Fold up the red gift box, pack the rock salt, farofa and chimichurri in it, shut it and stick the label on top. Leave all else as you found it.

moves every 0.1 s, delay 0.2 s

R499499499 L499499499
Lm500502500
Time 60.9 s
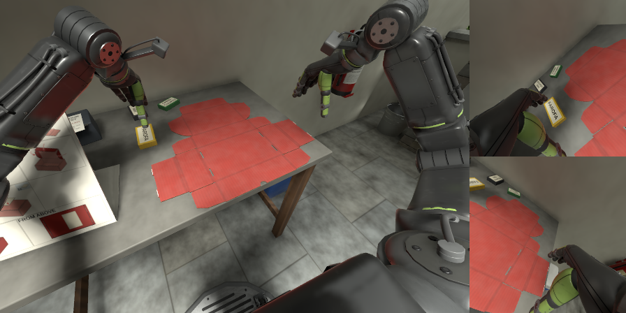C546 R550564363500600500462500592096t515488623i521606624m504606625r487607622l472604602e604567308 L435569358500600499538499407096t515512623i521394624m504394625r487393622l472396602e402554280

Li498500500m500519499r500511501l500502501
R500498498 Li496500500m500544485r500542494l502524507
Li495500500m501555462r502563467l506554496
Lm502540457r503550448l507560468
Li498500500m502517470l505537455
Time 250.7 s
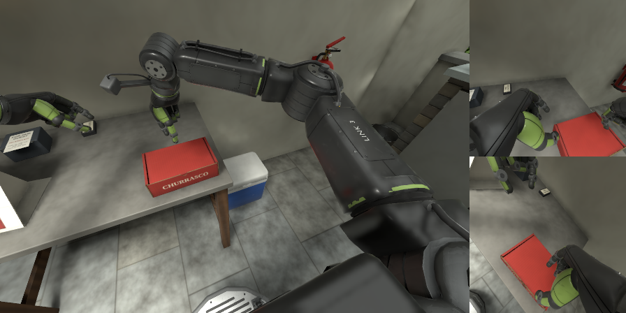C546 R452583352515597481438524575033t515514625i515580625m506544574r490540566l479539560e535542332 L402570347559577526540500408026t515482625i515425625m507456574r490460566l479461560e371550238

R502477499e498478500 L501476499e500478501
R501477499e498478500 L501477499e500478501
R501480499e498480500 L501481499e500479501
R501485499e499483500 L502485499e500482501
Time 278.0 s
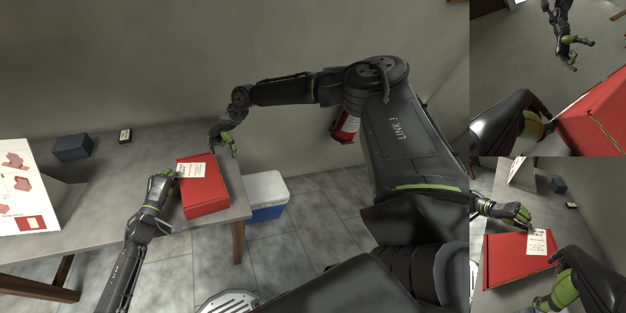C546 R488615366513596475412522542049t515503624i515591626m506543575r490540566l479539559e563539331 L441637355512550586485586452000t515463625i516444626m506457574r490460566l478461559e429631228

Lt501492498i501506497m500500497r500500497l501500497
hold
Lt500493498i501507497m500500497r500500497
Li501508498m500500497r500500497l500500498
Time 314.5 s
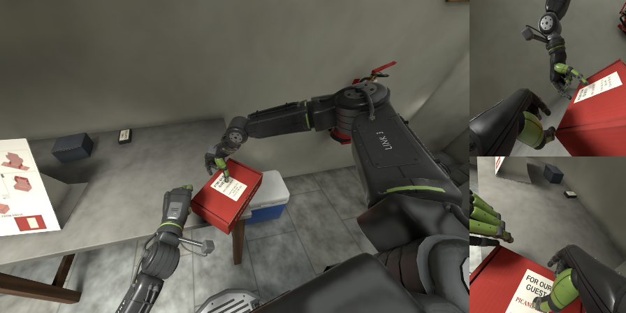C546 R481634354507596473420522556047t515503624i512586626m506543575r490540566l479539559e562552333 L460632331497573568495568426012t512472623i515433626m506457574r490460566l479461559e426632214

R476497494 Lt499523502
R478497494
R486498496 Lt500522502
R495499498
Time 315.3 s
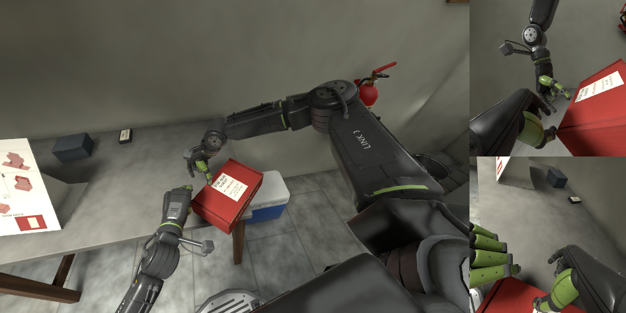C546 R467633351508596473421522556049t515502624i515590625m506543575r490540566l479539559e550551335 L460633331497574568495568426012t514472623i515433626m506457574r490460566l479461559e426632214

R507477497501504500500 L499503499t501522503
R519481492502511501500 L499501498
R531493485503518501500 L499498498t500518502
R537498482504522501500 L500492497
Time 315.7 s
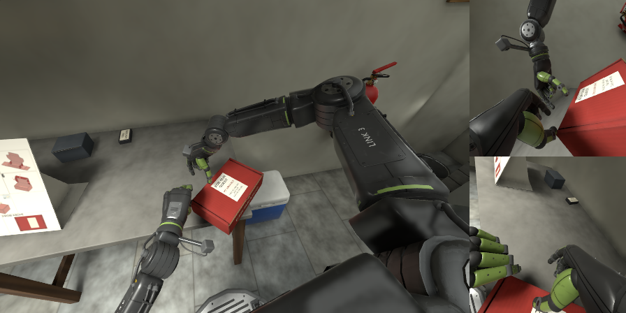C546 R469628350506596474423521561049t515502624i515590625m506543575r490540566l479539559e556546333 L460632331497574567495567426014t515474625i515433626m506457574r490460566l479461559e426632215

R539500481505524502500e534494492 L498485498t500515500i500498500
R539501481505525502500 L488478501497501499500t500492499
R538502481504525502500 L476476503493502499500t500508499i500498500
R538502481504524502500 L466477504490503500500t500505499i500503498m500500499r500500499
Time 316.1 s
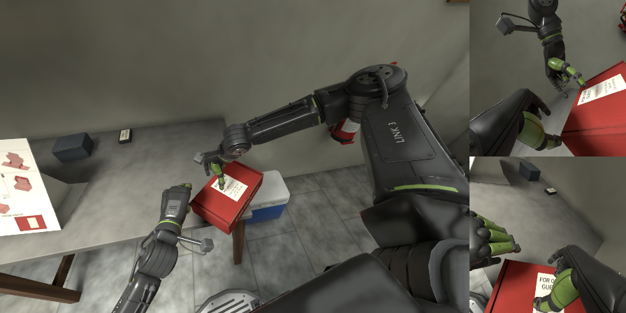C546 R485628343496598480447515584049t515502624i515590625m506543575r490540566l479539559e571543330 L459628330497575566495566425032t515491626i515432626m506457574r490460566l479461559e421630218

R538502481504524501500 L460478504488504500500t500493499i500494500m500500501r500500501
R538501481504525501500e522510491 L457477504487504499500t500487499
R538502481505525502500 L458477504487504499500t500503499m500500501r500500501
R538503480505524501500e520521491 L459478504487504499500t500499499i499496500
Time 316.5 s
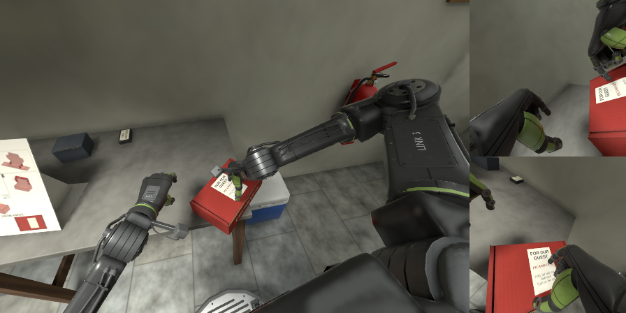C546 R502629335487599490481508598049t515502624i515590625m506543575r490540566l479539559e583549325 L444618332500584554492554416029t515487625i516430625m506457574r490460566l479461559e401619228

R536504481504523501500e516522491 L461479504488503499500t500500499i499496500
R526510487503521501500 L470484503491502499500t500496500
R513517492502518500500 L482490501494502499500e486482505
R502521497500513500500 L492495500
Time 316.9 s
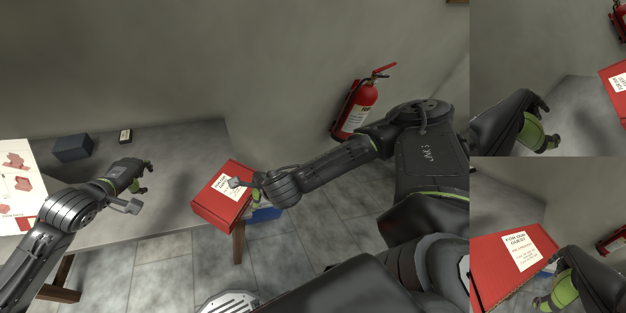C546 R517630328483599502516501599049t515502624i515590625m506543575r490540566l479539559e590557322 L427610334503593538488538408030t515485624i515423626m506457575r490460567l479461559e387605233

R496524500500510500500e483523507
R494522502500506500500e488524503
R494517502e492516502
R497509501e495507501 L501498499
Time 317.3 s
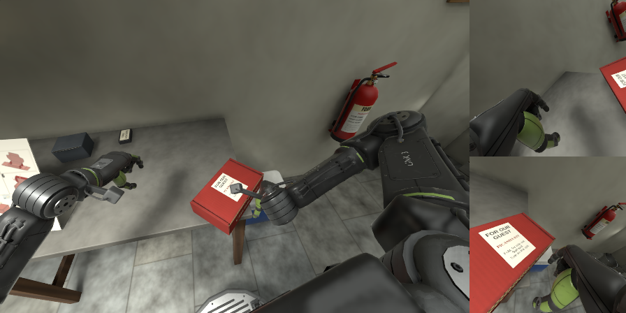C546 R519639328483598506533500594049t515502624i515590625m506543575r490540566l479539559e584564325 L424608334505594534487534407030t515484625i515422626m506457575r490460567l479461559e385602234

R499502500e498501501
hold
hold
hold
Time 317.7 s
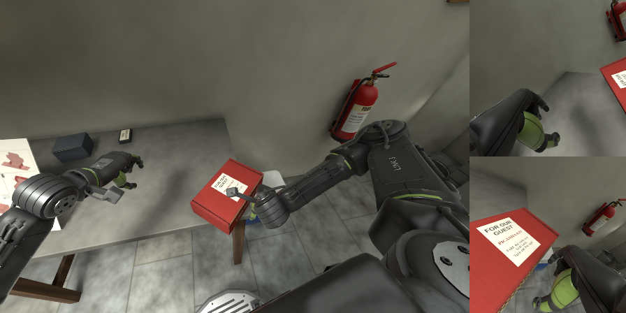C546 R517644329483598506535500594049t515502624i515590625m506543575r490540566l479539559e582568325 L424608334505594534487534407030t515484625i515422626m506457575r490460567l479461559e385602234

hold
hold
L501500499
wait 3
R496499503
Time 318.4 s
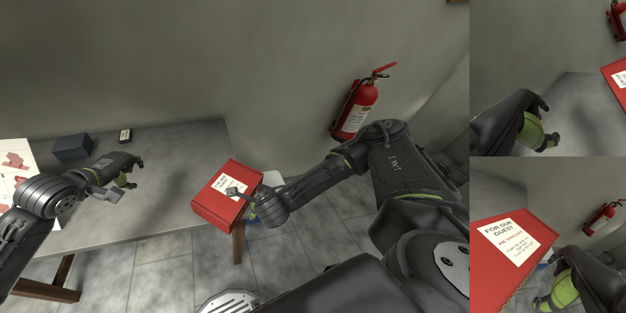C546 R517643329483598506534500594049t515502624i515590625m506543575r490540566l479539559e582568325 L424608334505594534487534407030t515484625i515422626m506457575r490460567l479461559e385602234

R491499507
R486498510
R483498513
R480499515500500500500
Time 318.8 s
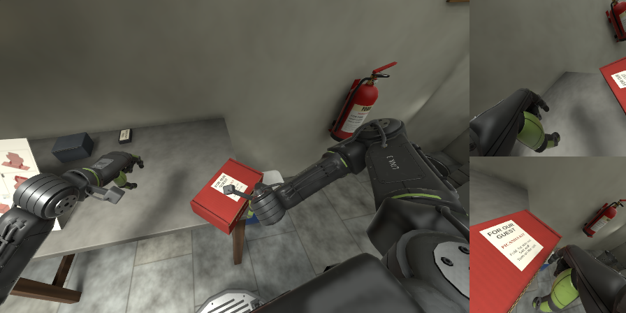C546 R514643331483598506534500594049t515502624i515590625m506543575r490540566l479539559e580568326 L424608334505594534487534407030t515484625i515422626m506457575r490460567l479461559e385602234

R479499516
R478498516500500500500
R478499516i502500501
R478499515e480498506
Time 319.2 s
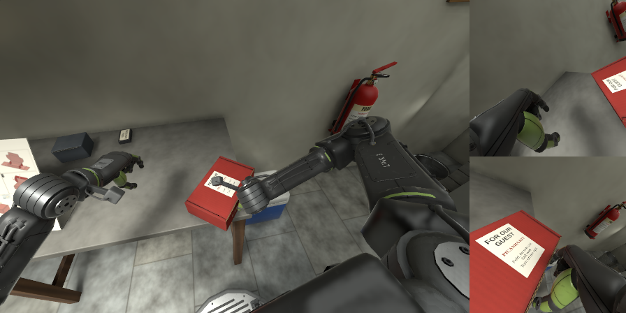C546 R506643338484599506535500594050t515502624i514591625m506543575r490540566l479539559e574568329 L424608334505594534487534407030t515484625i515422626m506457575r490460567l479461559e385602234

R479499515i502500501e480496506
R479499516i502500500
R479499516t502505500i501498500m500500499
R478499517t502511500i500492500m500500497r500500498l500501499
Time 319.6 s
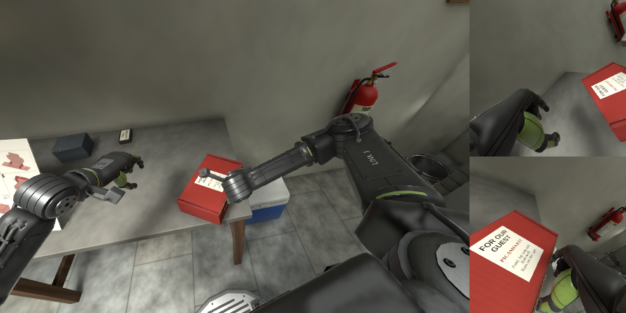C546 R496643346484599506535500594050t513502624i515590626m506543575r490540566l479539559e564568332 L424609334505594534487534407030t515484625i515422626m506457575r490460567l479461559e385603234

R479500516t502516500i500486500r500500497l500500497
R483499513t502509501i500491500m500500497r500500497
R487498510t502501501i500499500m500500497r500500497l501500497
R494495505t501495500i500504500m500500497r500500497
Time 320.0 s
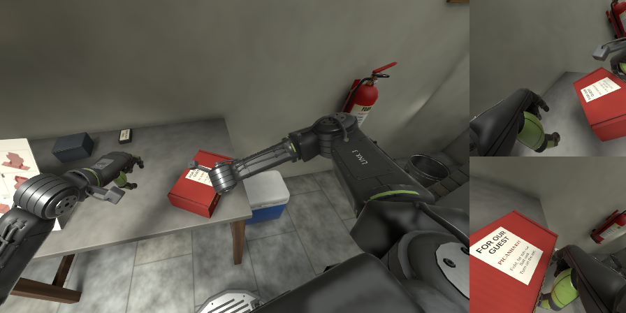C546 R488643352484599506535500594034t513513624i515581626m506543572r490540564l479539557e558569332 L424609334505594534487534407030t515484625i515422626m506457575r490460567l479461559e386603234

R501491500t502495500i500506500m500500497r500500497l500501498e501494501
R505482496t501495500i500505500r500501498e505489501
R505473495t501494500i500505500m500500506r500501504l500500505e507485501
R503467496t500494500i500505500m500500506l500499505e505483501
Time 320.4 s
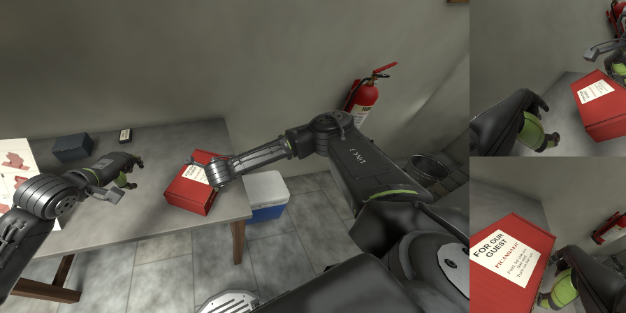C546 R486640353484598506535500594041t515509625i515585626m506544568r490540560l479540554e556566333 L424609334505594534487534407030t515484625i515422626m506457575r490460567l479461559e386603233

R501467497m500500505e503484501 L501499499
R501479497r500500502e501488501
R501493498e500497500
R501499499e500501500
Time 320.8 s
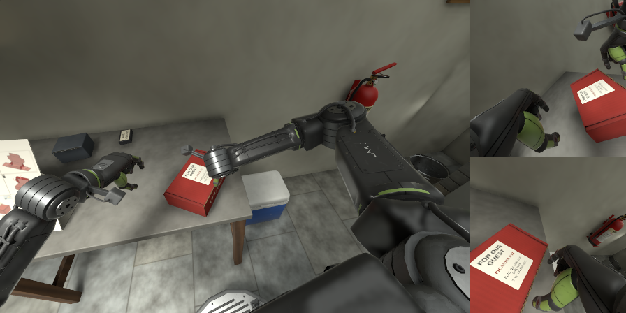C546 R486628352484598506535500594049t515503625i515590626m506543574r490541565l478539559e558562333 L424609334505594534487534407030t515484625i515422626m506457575r490460567l479461559e386603233

hold
hold
R496499501t500503500i500498500
R493500502500500499500t500504500i500497500m500500499
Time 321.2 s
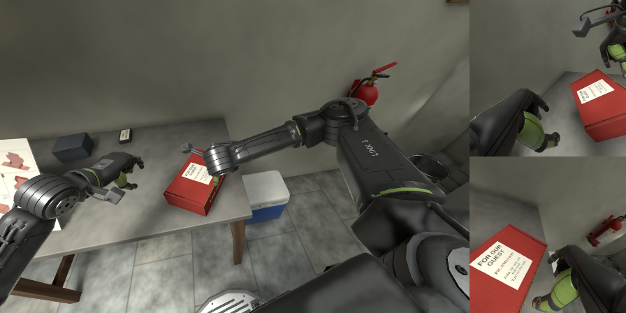C546 R487627352484598506535500594049t515502625i515590626m506543574r490541566l478539559e559560333 L424608334505594534487534407030t515484625i515422626m506457575r490460567l479461559e386602233

R491501503499499498500t500502500i500498500m500501500
R491500503t500503500i500498500
R491500503500500499500i500498500m500500501
R491500503500500499500t500503500i500497500
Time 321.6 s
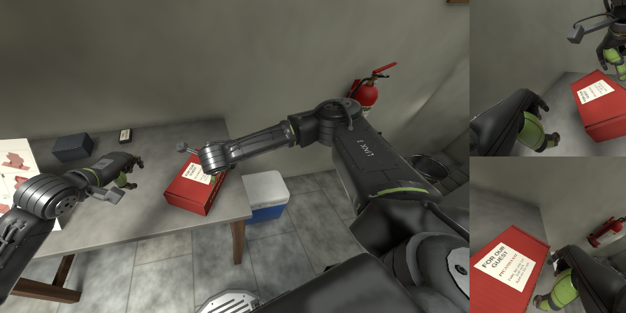C546 R483628354486599505534500594045t515506625i515588626m506544574r490541566l478539559e555560334 L424609334505594534487534407030t515484625i515422626m506457575r490460567l479461559e386603233

R492501503500500499500t500503500
R492501503500500499500t500508500i500492500
R492501503499499498500t500504500i500496500m500500499
R491500503t501511499i501489499m500500497r500500497l501501498
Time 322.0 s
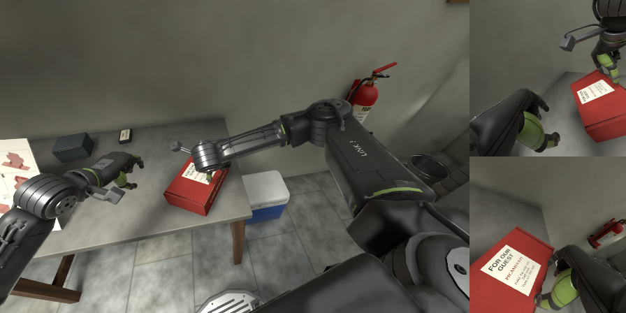C546 R479629355487599505534500594038t515510625i515583626m506544575r490541566l478539559e550561334 L424608334505594534487535407030t515484625i515422626m506457575r490460567l479461559e386603233

R491500503500500499500t500502500i500495500m499500500r500500501l501500500
R492501503500500499500t500503500i500494500m500500501l500500501
R494504502t500503500
R497508501
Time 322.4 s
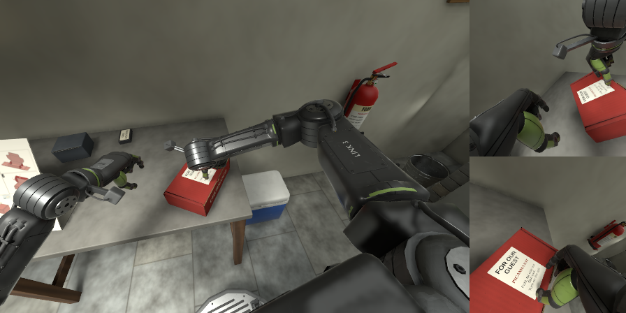C546 R476629357490599504534500594027t515517624i516575626m506544573r490541565l479539559e547561334 L424609334505594534487534407030t515484625i515422626m506457575r490460567l479461559e386603233

R499511500500500500500i500495499
R501511499t501509499i501489498m500500498r500500497l500500498e495505499
R501510499t500501500i499500500m499500500r500499500l501500500e498502500
R501508500m500500501
